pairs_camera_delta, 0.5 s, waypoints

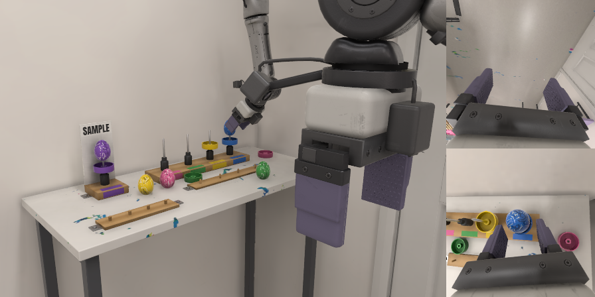R 45 -80 1368, -53 61 59, 62 -20 76, 55. L 113 50 344, -1 97 25, 73 -16 66, 94. Base. Camera 396, 0 -97 -25

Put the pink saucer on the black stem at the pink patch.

R: position x=+87 y=+8 z=+53 rotation rx=+2.3 ry=+19.3 rz=+6.1 grip=+12 | L: position x=+0 y=+0 z=+0 | base forward=+0 left=+0 turn_left=+0.0
